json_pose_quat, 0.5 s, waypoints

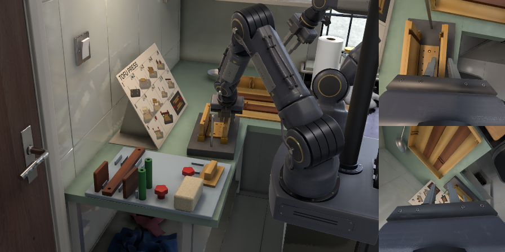R 252 -433 1114, 50 -16 -85, -68 54 -50, 29. L 401 -216 887, 11 -54 -83, -98 -21 0, 29. Base. Camera 2 1231 1598, 32 -84 -45, -93 -37 3
{"right": {"position": [0.252, -0.433, 1.114], "rotation": [0.195, -0.439, 0.856, -0.192], "gripper": 0.029}, "left": {"position": [0.401, -0.216, 0.887], "rotation": [0.183, 0.744, -0.603, 0.223], "gripper": 0.029}, "base": [0.000, 0.000, 0.000]}

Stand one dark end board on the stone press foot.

{"right": {"position": [0.251, -0.433, 1.114]}, "left": {"position": [0.408, -0.193, 0.966], "rotation": [0.147, 0.744, -0.622, 0.193], "gripper": 0.026}}
